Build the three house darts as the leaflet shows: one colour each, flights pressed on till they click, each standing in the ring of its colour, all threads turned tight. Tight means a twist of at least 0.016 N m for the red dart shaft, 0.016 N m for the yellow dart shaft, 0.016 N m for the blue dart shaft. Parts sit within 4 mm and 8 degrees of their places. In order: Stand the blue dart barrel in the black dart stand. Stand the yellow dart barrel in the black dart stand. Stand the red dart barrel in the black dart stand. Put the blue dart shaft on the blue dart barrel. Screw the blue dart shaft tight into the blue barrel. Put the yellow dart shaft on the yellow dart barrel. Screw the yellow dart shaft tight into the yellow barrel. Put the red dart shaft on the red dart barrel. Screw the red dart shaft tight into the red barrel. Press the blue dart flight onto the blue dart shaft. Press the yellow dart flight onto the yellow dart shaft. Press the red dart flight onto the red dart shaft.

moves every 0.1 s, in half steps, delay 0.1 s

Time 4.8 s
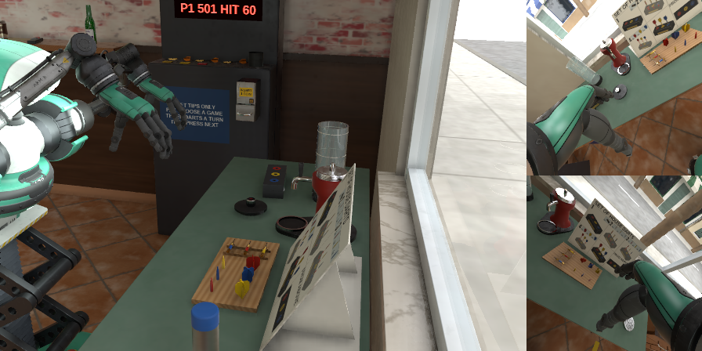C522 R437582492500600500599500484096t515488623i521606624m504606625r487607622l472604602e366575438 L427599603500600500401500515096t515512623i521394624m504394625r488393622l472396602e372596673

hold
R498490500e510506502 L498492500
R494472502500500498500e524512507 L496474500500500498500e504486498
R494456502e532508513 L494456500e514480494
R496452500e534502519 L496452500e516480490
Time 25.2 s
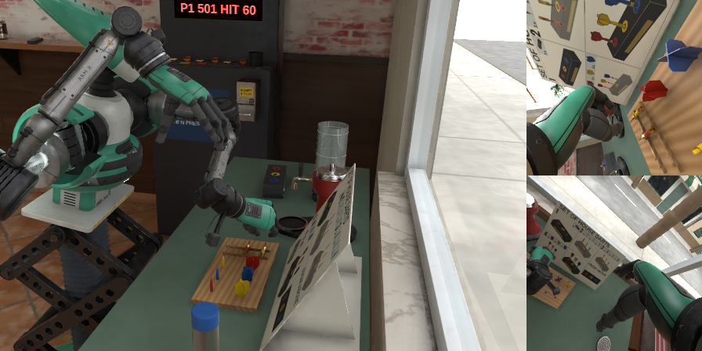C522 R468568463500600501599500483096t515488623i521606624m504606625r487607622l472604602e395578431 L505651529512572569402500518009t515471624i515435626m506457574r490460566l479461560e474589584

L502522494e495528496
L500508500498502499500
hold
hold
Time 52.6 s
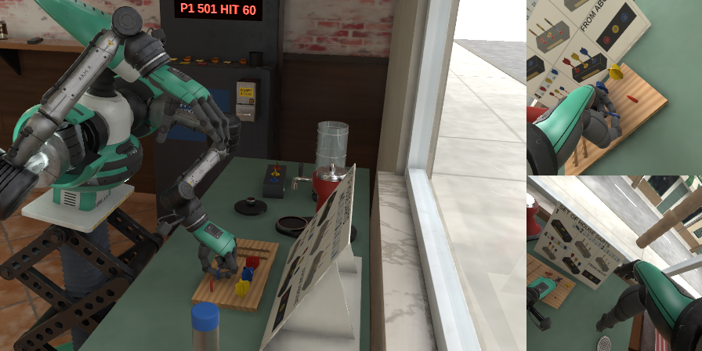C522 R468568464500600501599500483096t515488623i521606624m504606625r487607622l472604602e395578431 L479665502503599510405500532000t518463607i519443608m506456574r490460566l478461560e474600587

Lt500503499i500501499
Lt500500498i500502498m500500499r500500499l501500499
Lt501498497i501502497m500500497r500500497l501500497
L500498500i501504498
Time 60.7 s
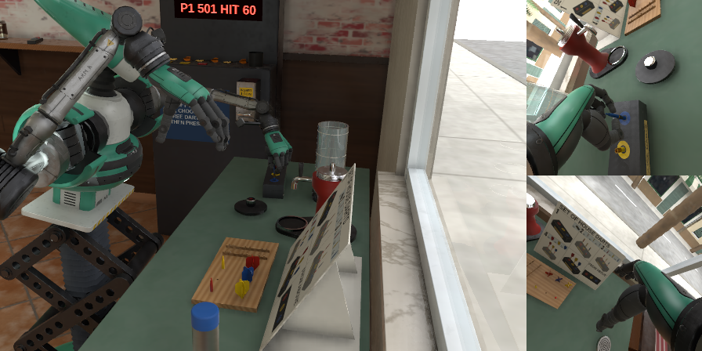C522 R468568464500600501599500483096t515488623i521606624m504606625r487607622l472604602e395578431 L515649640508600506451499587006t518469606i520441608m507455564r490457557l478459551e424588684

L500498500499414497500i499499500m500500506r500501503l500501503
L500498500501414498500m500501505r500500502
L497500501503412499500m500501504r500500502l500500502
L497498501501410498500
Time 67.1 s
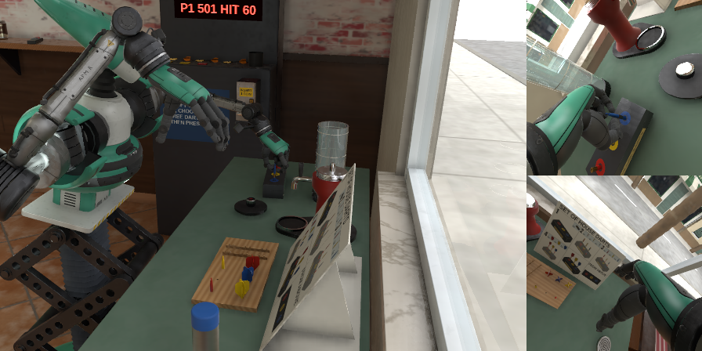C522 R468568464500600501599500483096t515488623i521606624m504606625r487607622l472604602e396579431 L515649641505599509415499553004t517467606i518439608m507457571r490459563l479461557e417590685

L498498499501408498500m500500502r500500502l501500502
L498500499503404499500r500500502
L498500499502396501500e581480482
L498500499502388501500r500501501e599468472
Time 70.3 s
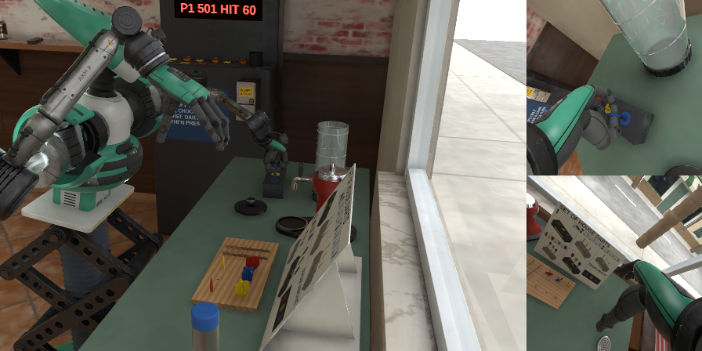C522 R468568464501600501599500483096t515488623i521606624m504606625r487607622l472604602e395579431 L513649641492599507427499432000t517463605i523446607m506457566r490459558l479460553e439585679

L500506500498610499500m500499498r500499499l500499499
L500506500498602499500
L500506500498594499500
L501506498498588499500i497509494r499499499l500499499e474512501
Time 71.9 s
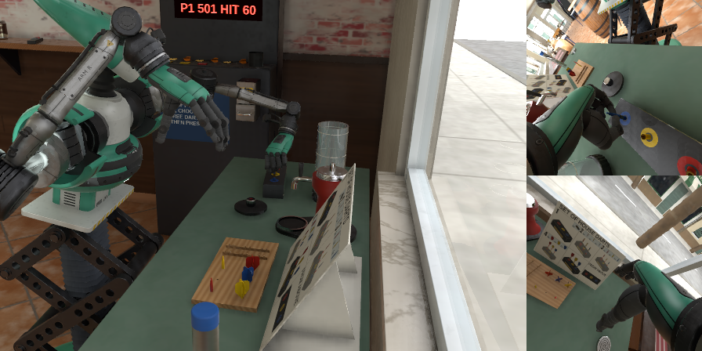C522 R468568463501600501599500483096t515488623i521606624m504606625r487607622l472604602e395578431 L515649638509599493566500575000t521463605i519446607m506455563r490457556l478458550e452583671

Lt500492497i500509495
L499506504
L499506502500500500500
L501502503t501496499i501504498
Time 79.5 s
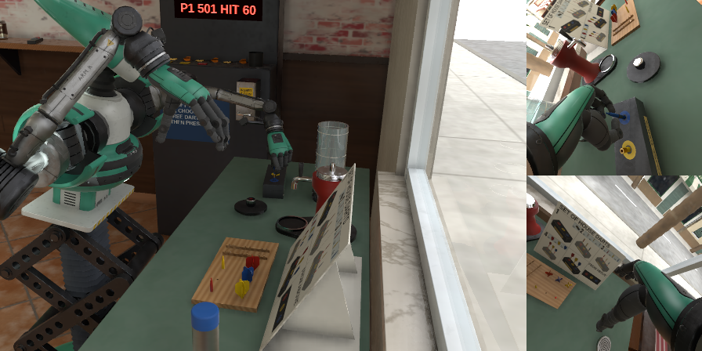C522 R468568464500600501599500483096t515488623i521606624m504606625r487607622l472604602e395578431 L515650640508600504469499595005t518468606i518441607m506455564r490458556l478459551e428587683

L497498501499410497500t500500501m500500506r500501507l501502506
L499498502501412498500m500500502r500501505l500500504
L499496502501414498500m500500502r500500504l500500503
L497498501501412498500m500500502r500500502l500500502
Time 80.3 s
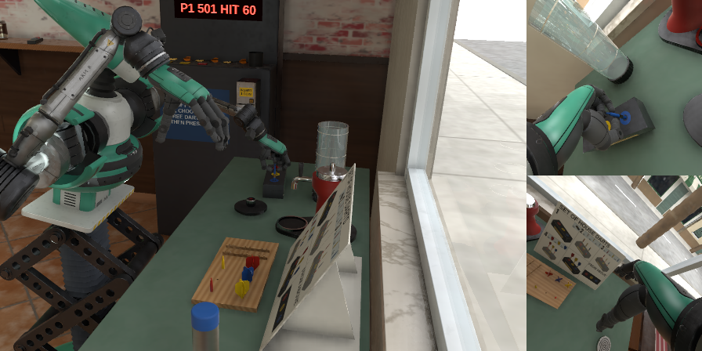C522 R468568464501600501599500483096t515488623i521606624m504606625r487607622l472604602e395579431 L514649641498600509401499489006t517468607i518438608m507456572r490460566l479461559e422589685

L499498497502384501500
L498496499504384499500m500501501e608466448
L494502498503384503500
L499498497503394503500e582486444
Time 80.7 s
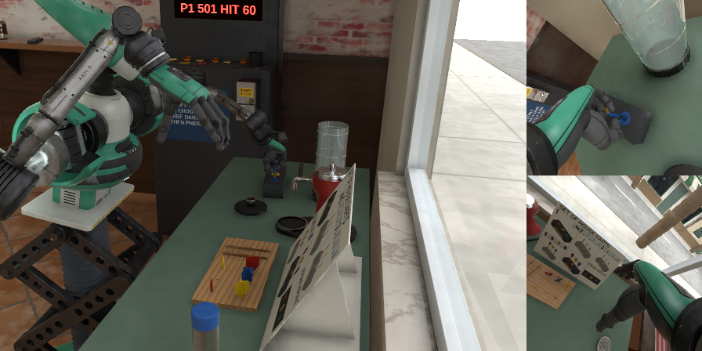C522 R468568464501600501599499483096t515488623i521606624m504606625r487607622l472604602e395579431 L513649641493600505435499424005t517468607i518438608m507456574r490460566l479461559e443583677

Re495496502 L499498496503436503500
hold
hold
hold
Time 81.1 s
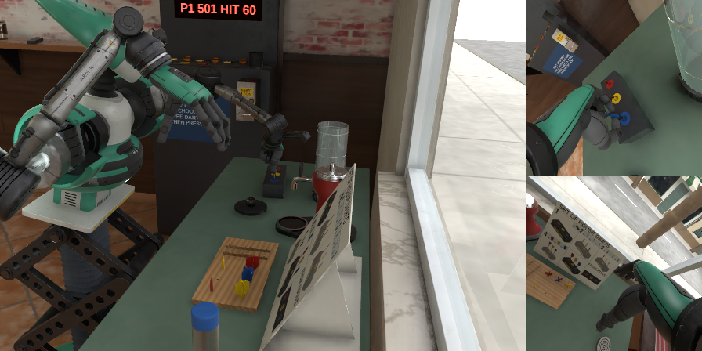C522 R469568463501600501599500483096t515488623i521606624m504606625r487607622l472604602e395578431 L513649640490600501490500401005t518468607i518438608m507457574r490460566l479461559e453581669

hold
hold
Lt500495500i501505500
hold
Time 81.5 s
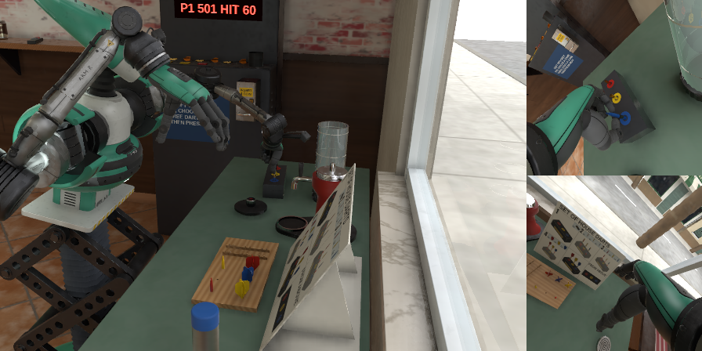C522 R468568464500600501599500483096t515488623i521606624m504606625r487607622l472604602e395578431 L513649640490599501489500401005t518468607i518438608m507457574r490460566l479461559e454581669

Li501505500
Li500505500
Lt500502500i500501500
Lt500500498i500503498m500500499r500500499
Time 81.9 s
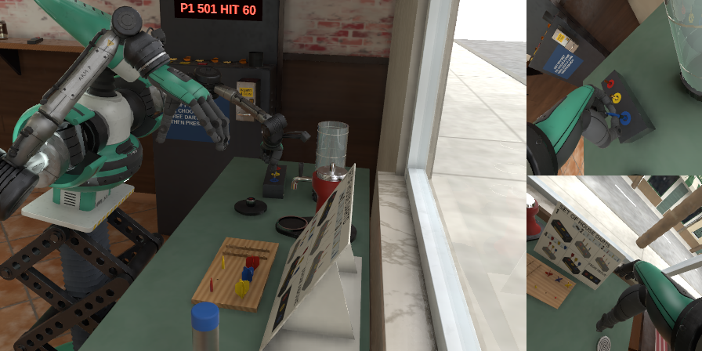C522 R468568464501600501599500483096t515488623i521606624m504606625r487607622l472604602e395578431 L513649640489599501489500401000t517463607i519444608m507457574r490460566l479461559e454581669

Lt501495496i501506496m500500497r500500497l500500498
Lt501491494i501508495l501500497
L500502500m500500497r500500497
L500504500t501491496i501508496m500500497r500500497l501499497
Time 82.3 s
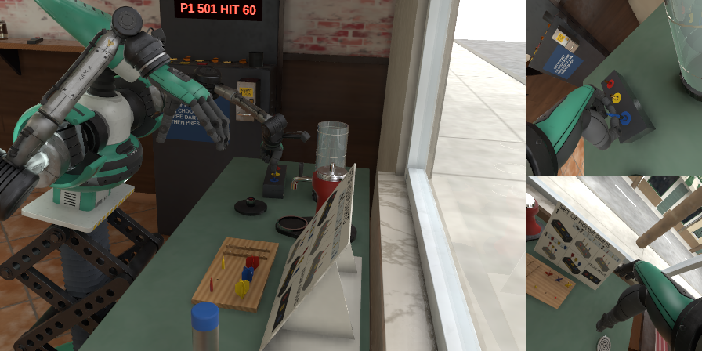C522 R468568464500600501599500483096t515488623i521606624m504606625r487607622l472604602e395578431 L513649640489599501489500401000t518463605i519446607m507457572r490460564l479461558e454581669

L500504500500530500500m500500497r500500497
L499502502500576500500m500500497r500500497l500500498
L499502502498606499500i502508496m500500497r500500497l500500498
L501504503497616501500
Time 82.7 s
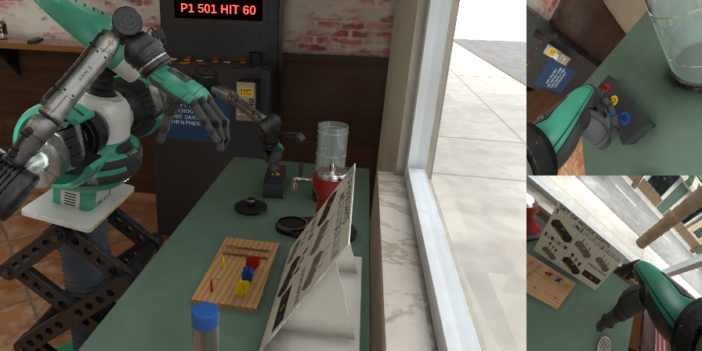C522 R468568463500600501599500483096t515488623i521606624m504606625r487607622l472604602e395578431 L513649640490599504464500407000t517463605i519446607m507457568r490460560l479460555e449582673

L501504503500618500500m500500497r500499498l500499498
L502504501500618500500
L501504498498612499500
L501504498498602499500t502492496m500499498r499499498l500499499
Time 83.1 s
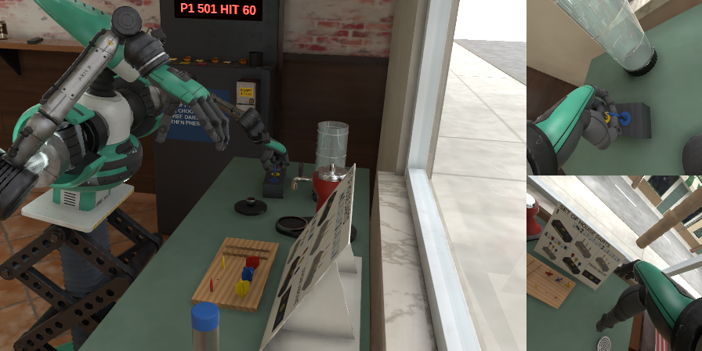C522 R468568464501600501599500483096t515488623i521606624m504606625r487607622l472604602e395578431 L514650641495599510406499467000t517463605i521445607m507457565r491459558l479460552e428587683

L500504500498594499500
L500504500498590499500
L501504498498586499500i500509495m500499500r500498499
L503504499498584499500
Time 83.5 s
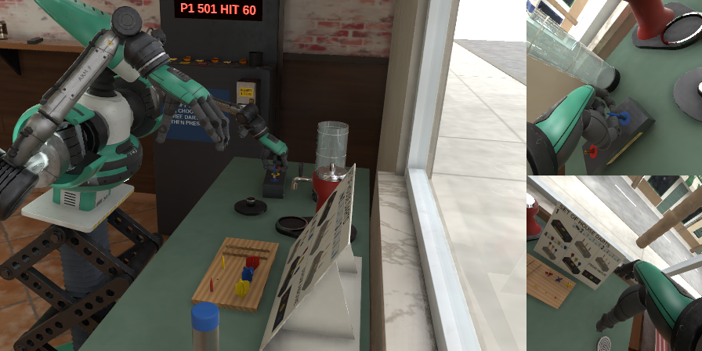C522 R468568464501600501599500483096t515488623i521606624m504606625r487607622l472604602e395578431 L515650641503599510407499538000t517463605i521446607m507456563r490458556l478459551e417590685

L501504498498584499500
L501506498497586501500
L501506498499594502500
L499506497499608502500
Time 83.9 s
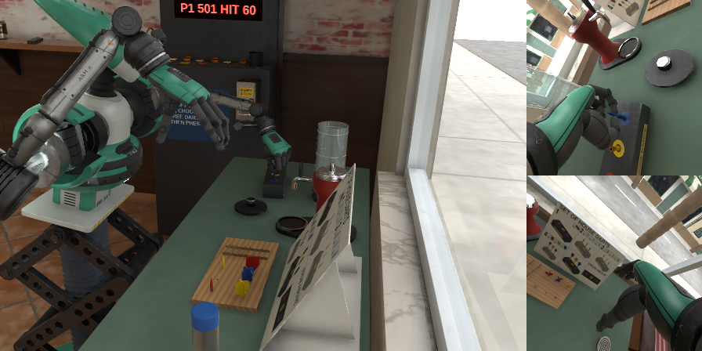C522 R468568463501600501599500483096t515488623i521606624m504606625r487607622l472604602e395578431 L515650640509599506447500585000t517463605i523446607m507455563r490457556l478459551e423589684

L499506497499616502500e595474466
L499506497497618501500
L498504499499616502500t504491497
L496506499499616502500
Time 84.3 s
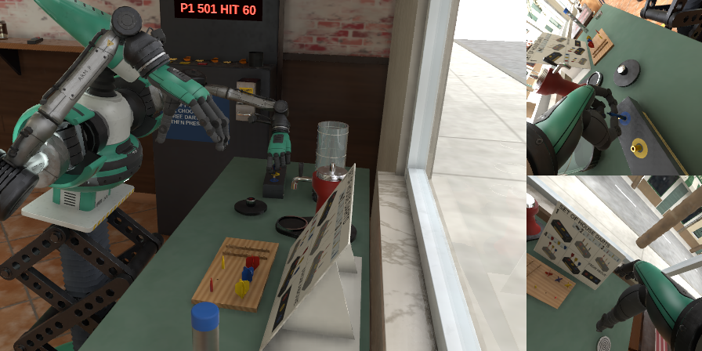C522 R468568464501600501599500483096t515488623i521606624m504606625r487607622l472604602e395578431 L515649639511599497528500596000t517463605i523446607m507455563r490457556l478459551e442584677

L498504499499588502500e567494450
L500504500499540502500
hold
Li498510494
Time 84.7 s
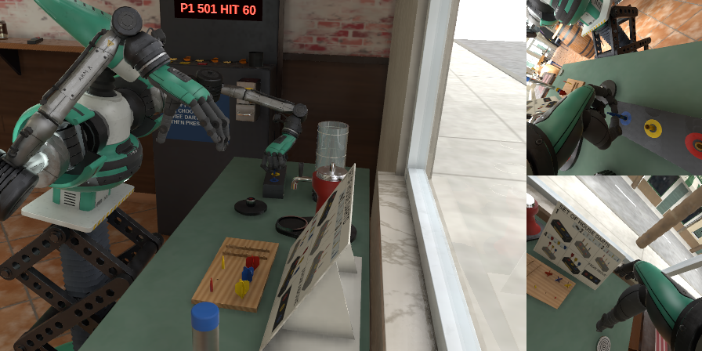C522 R468568463501600501599500483096t515488623i521606624m504606625r487607622l472604602e395578431 L515649638507599491577500564000t518463606i523446607m507455563r490457556l478459551e455583668

Lt503492496
L500502500t501496498i499505497
L500498500t499500500i504500500
L501496503502470501500t499501500i504499500
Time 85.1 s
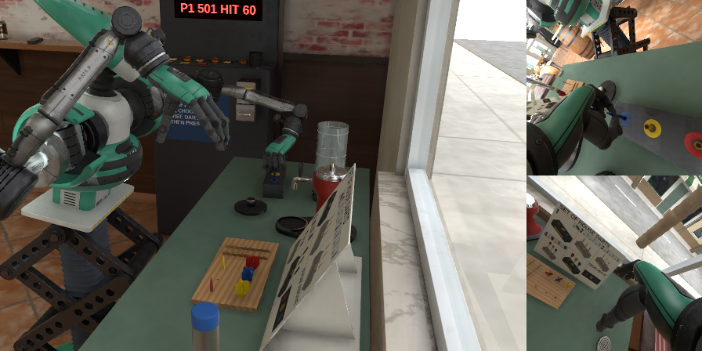C522 R468568464501600501599500483096t515488623i521606624m504606625r487607622l472604602e395578431 L515649638507599491577500563000t519463606i519446607m507455563r490457556l478459551e455583668

L501496503503424499500t499502500i502498500
L501498504501394498500t500502500i501498500
L501498504501384498500t500504500i501495500m500500501r500501501l500500501
L501498504501384498500i499495500m500501505r500502504
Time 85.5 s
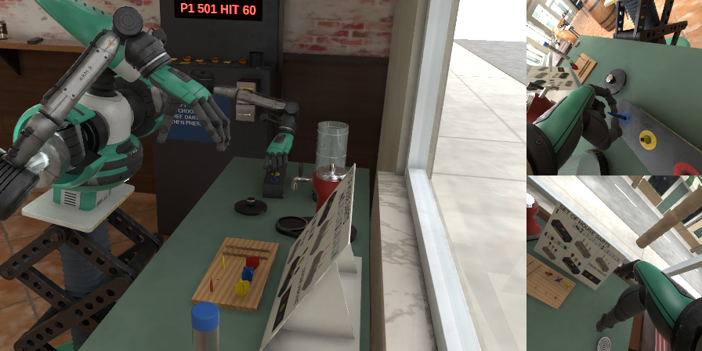C522 R469568464500600501599500483096t515488623i521606624m504606625r487607622l472604602e395578431 L515649639509600497540499592001t518465606i523444607m507455563r490457556l478459551e445584675

L501498503499384497500i498496500m500500506r500501503l500502505
L499498502499390497500i497498501m499500506r500502506l500501503
L497496501499402496500t500500501i497499501m499500505r500501505
L499496502499412496500m500501505r500500504l501502503e446516508
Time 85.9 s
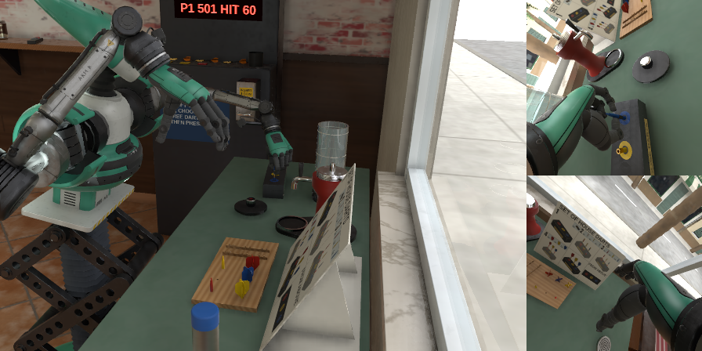C522 R468568464500600501599500483096t515488623i521606624m504606625r487607622l472604602e395578431 L515650640508600505457499590006t518468606i521438608m507455569r490459560l478460555e425588684

L499498502499416497500i498500500r500500502l501502503
L497498501501416498500r500500502l501501503
L497498501501416498500m500500501
L497498501501412498500r500500502
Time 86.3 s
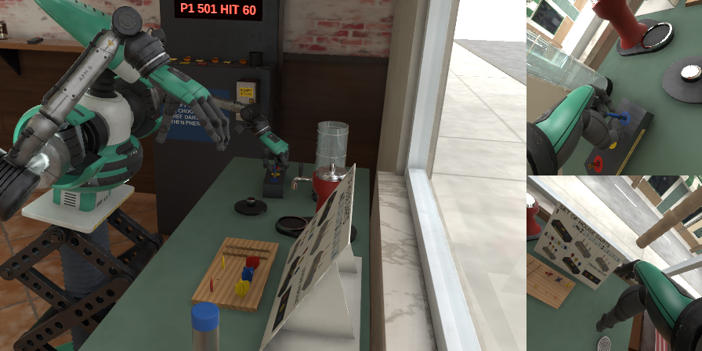C522 R468568464500600501599500483096t515488623i521606624m504606625r487607622l472604602e396579431 L515649641504600509411499546006t518468607i519438608m507456574r490459564l479462558e417590686

L497498501503410499500l500500501
L498500499503402499500
L498500499502392501500e589480477
L498500499502386501500e606470466
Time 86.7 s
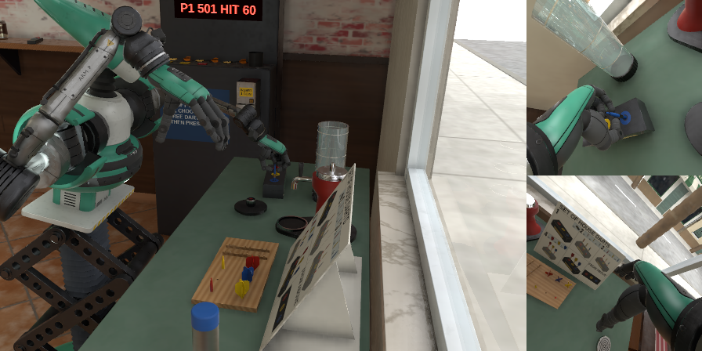C522 R468568464501600501599500483096t515488623i521606624m504606625r487607622l472604602e396579431 L514649641498600509402500479006t518468607i518438608m506456574r490459566l479461559e424589684

L498498499504384501500
L496498499504382501500
L498498495504384501500
L498498495503414503500e566492454
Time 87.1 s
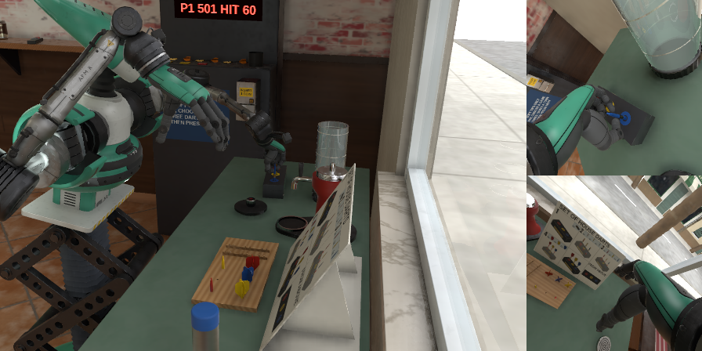C522 R468568464501600501599500483096t515488623i521606624m504606625r487607622l472604602e395579431 L513649641492600504453499412006t518468607i518438608m506456574r490459566l479462559e445583675

L497498497501460503500
hold
hold
Li500501500
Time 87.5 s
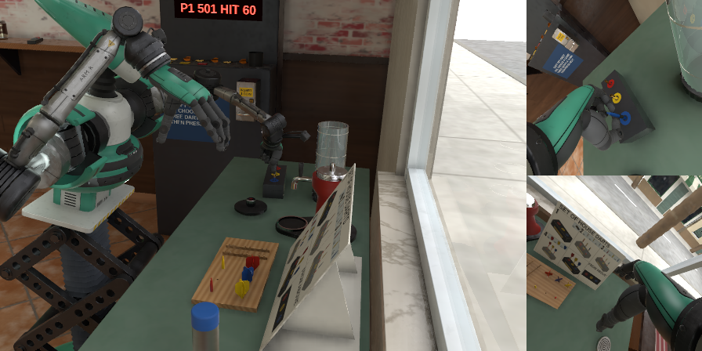C522 R468568464500600501599500483096t515488623i521606624m504606625r487607622l472604602e396579431 L512649640490600501490500401006t518468607i518438608m506456574r490459566l479462559e453583670

Lt499495500i500506500
hold
L500500500t500496500i501506500
Li501506500
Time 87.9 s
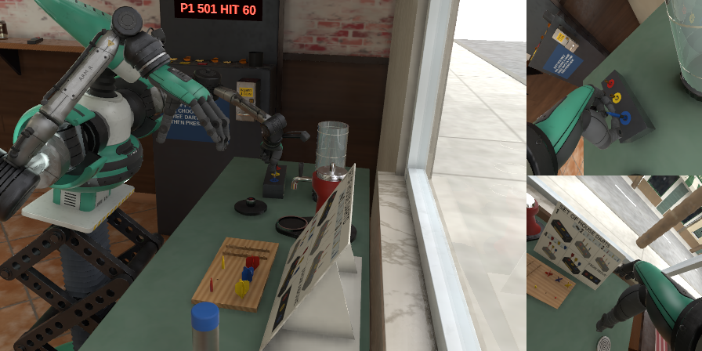C522 R468568464500600501599500483096t515488623i521606624m504606625r487607622l472604602e396579431 L512649640490599501490500401000t517465607i518442608m506456574r490459566l479462559e453583669

Lt500501499i500501499
Lt500500498i500503497m500500499r500500499l500499500
Lt501495496i501505496m500500497r500500497l500499498
Lt501493496i501508496l501500497
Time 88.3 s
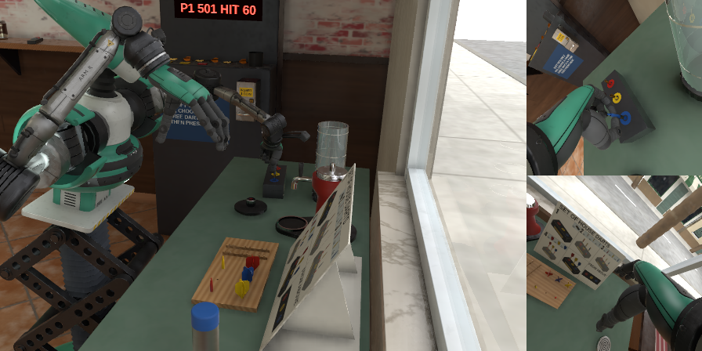C522 R468568464501600501599500483096t515488623i521606624m504606625r487607622l472604602e396579431 L512649640490599501490500401000t517465607i519445608m506456574r490459566l479461559e453583669

L500500500m500500497r500500497l501499497
L500502500t501491496i502508496m500500497r500500497l501499498
L502504501500530500500m500500497r500500497l500500498
L501504503500578500500i501509496m500500497r500500497l500500498
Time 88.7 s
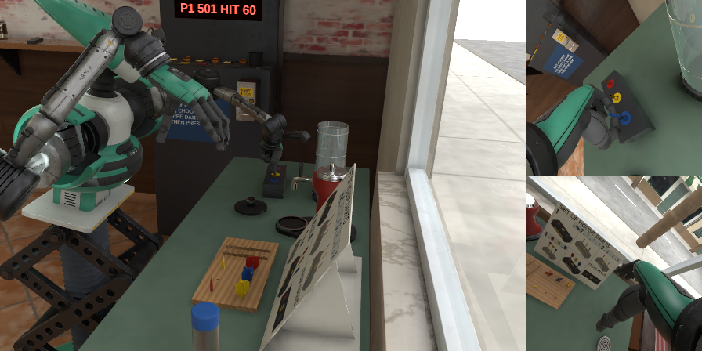C522 R468568464501600501599500483096t515488623i521606624m504606625r487607622l472604602e396579431 L512649640490599501490500401000t517464605i519447607m507456570r490459562l479460556e453583669

L501504503499606502500t502491496i500509495m500500497r500500497l500500498
L501504503499616502500m500500497l500499498
L501504503498618499500m500500497r500499497l500499498
L500504500498618499500m500500497l500499498
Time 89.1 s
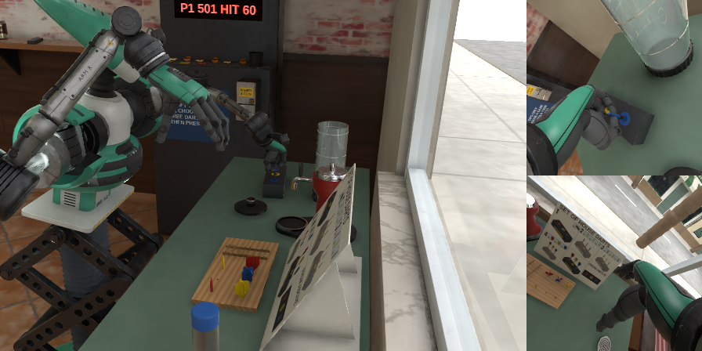C522 R468568464501600501599500483096t515488623i521606624m504606625r487607622l472604602e395579431 L513650641492599507428499430000t517463605i521447608m507456566r490460559l479460553e439585679

L500504500500610500500
L500504500498602499500m500499498r499499499l500499499
L500504500498596499500
L501504498498588499500
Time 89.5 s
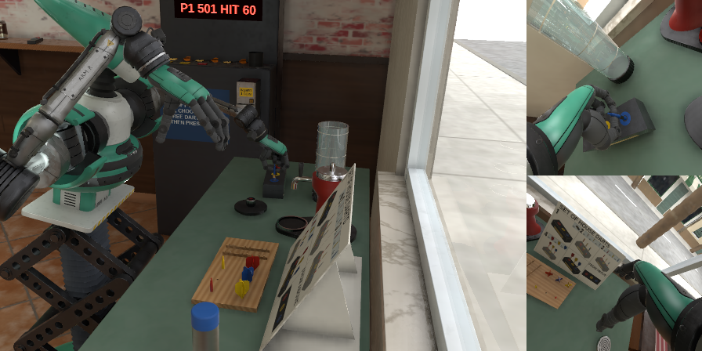C522 R468568464501600501599500483096t515488623i521606624m504606625r487607622l472604602e395579431 L514650641498599511400499496000t517463605i521447608m507456564r491459557l478459551e420589685

L501504498498584499500
L500506500498584499500
L500506500498584499500
L500506500499586502500
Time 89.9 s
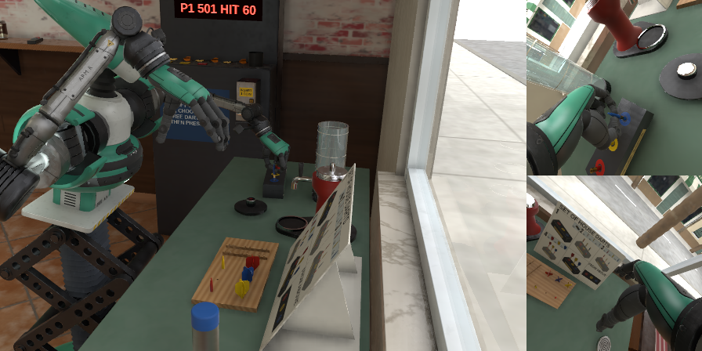C522 R468568463501600501599500483096t515488623i521606624m504606625r487607622l472604602e395579431 L515650640506599508424499564000t517463605i521447608m507455563r490458556l478458551e419589685

L498506499499594502500t504491496i500510494r500499499
L498506499497608501500e580480478
L499506497497616501500
L499504497499616502500i502509495e602474454
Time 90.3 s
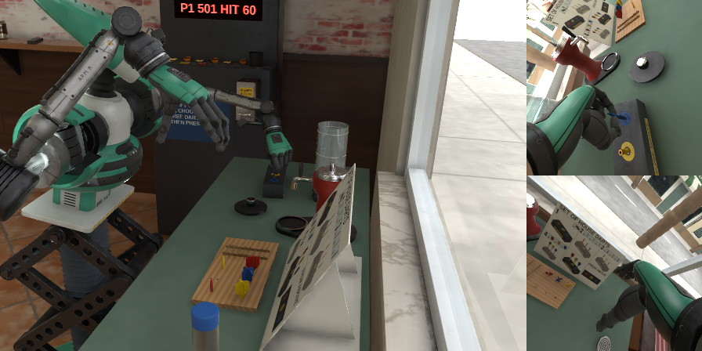C522 R468568463501600501599500483096t515488623i521606624m504606625r487607622l472604602e395578431 L515650639510599502484500599000t518463605i519447607m507455563r490457556l478458551e431587682

L497506497499616502500
L500504500499616502500
L498504499499588504500
L499504502501540503500
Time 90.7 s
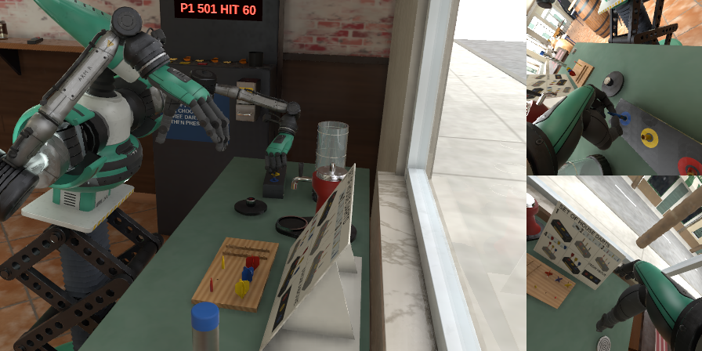C522 R468568463501600501599500483096t515488623i521606624m504606625r487607622l472604602e395579431 L515649638509599493565500576000t519463605i519447608m507455563r490457556l478458551e451584671

L499504504502510501500
hold
hold
L501500503t500495498i501506497
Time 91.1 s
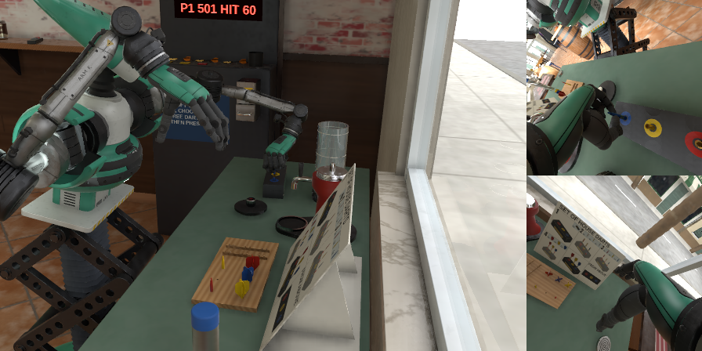C522 R468568463501600501599500483096t515488623i521606624m504606625r487607622l472604602e395579431 L515649638506599492578500563000t519463605i519447608m507455563r490457556l478458551e455584668

L501496503500492500500t500499500i500501500e494494504
L501496503501452498500t500501500i500499500e467494526
L501498504503408499500t500502500i500498500
L500498506501388498500t501503500i500498499
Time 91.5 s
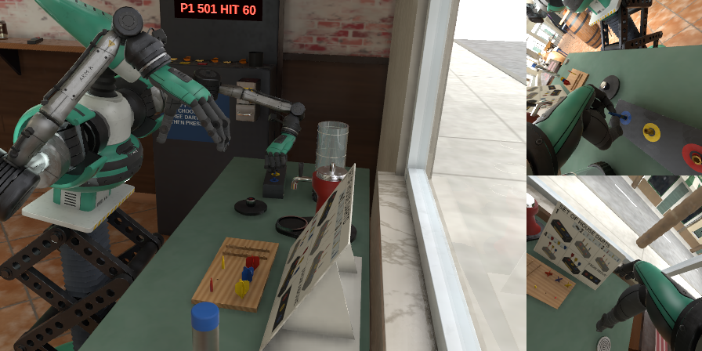C522 R469568463500600501599500483096t515488623i521606624m504606625r487607622l472604602e395579431 L515649638508600495560499580000t519464606i519446608m507455563r490457556l478458551e452583670

L499498504499384497500t501503501i500497499
L499498504499382497500t500505501i499494500m500501503r500501502l500501502
L501496503499384497500t498502500m500501506r500501504l501502503
L499496502499396497500t498500500m500500507r500503505l501502506
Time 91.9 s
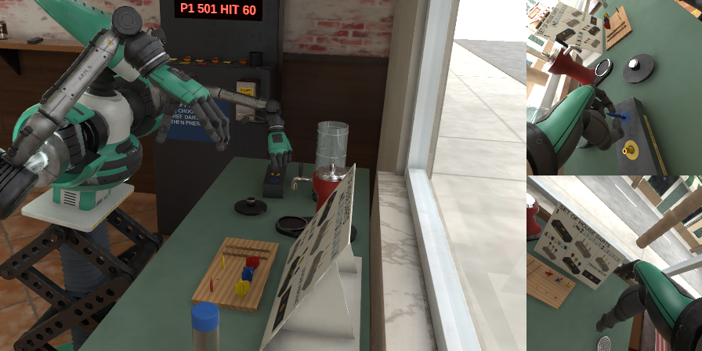C522 R468568464500600501599500483096t515488623i521606624m504606625r487607622l472604602e395578431 L515649640509600503478499598005t520469607i518441608m507456564r490458557l478459552e432586682

L499496502499408497500m500500506r500501506l500500504e438518512
L499498502501412498500m500500506r500500504l500500503
L499498502501414498500m500501504r500500504l500500502
L497498501501418496500m499500502r500500502
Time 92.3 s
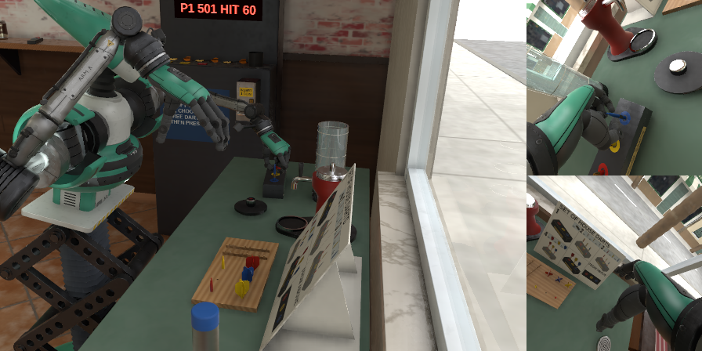C522 R468568464500600501599500483096t515488623i521606624m504606625r487607622l472604602e395579431 L515649641505600508420499560005t518468606i518438608m507456572r490459563l478460557e419590685

L497498501501416498500m499500501r500500502l500500501
L497498501501410498500m500500501l500500501
L497498501503406499500r500500501
L498498499503398499500
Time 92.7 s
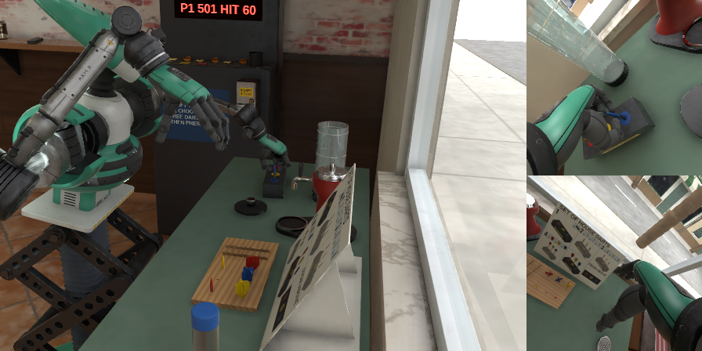C522 R468568464501600501599500483096t515488623i521606624m504606625r487607622l472604602e395579431 L514649641499600510400499500005t518468606i518438608m506457574r490459566l478460559e419589685

L498498499502388501500l501501501e596476475
L498500499502384501500
L500496500504384499500e608470450
L497500497504384501500
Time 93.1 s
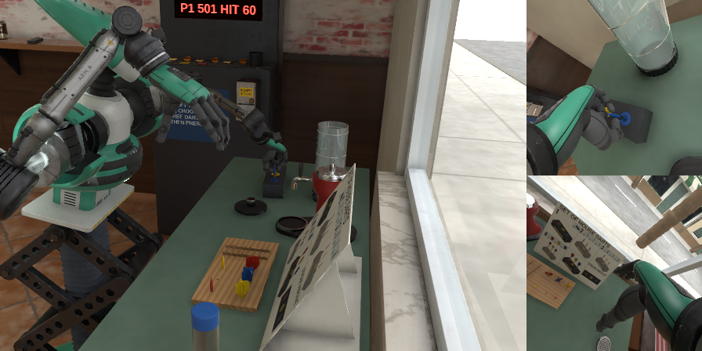C522 R468568464501600501599500483096t515488623i521606624m504606625r487607622l472604602e395578431 L513649641493600505433499426005t518468606i518438608m507457574r490460566l479461560e437585680

L497498497503390503500e584484443
L497500497503432503500
L499498497501476503500
hold
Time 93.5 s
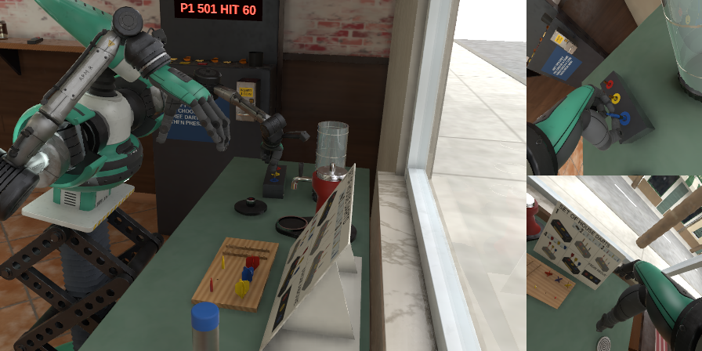C522 R469568463500600501599500483096t515488623i521606624m504606625r487607622l472604602e395578431 L513649640490600501489500401005t518468606i518438608m507457574r490460566l479461560e453582670

hold
L500498500502500501500t499497500i500503500
L500500500t500495500i501505500
Lt500496500i501505500
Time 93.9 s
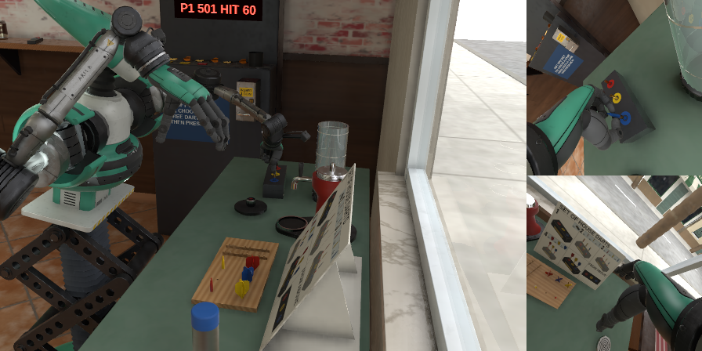C522 R468568464501600501599500483096t515488623i521606624m504606625r487607622l472604602e395578431 L513649640490599501490500401003t518466606i518440608m507457574r490460566l479461560e454582669

Li501505500
Lt500499500i501505500
Lt500502499i500502499
Lt500498497i500504497m500500498r500500498l500500498
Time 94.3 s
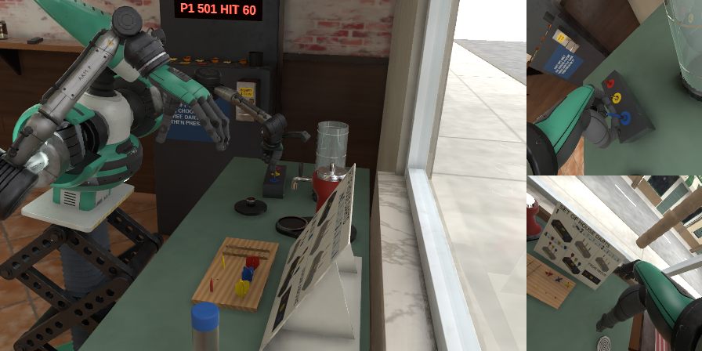C522 R468568464501600501599500483096t515488623i521606624m504606625r487607622l472604602e395578431 L512649640489599501489500401000t518464607i519445609m507457574r490460566l479461560e454582669

Lt501493495i501507495m500500497r500500497
Lt501491495i501507495m500500497l501500497
L500502500t501491496i502509496m500500497r500500497
L501504498500508500500m500500497r500500497l501499497
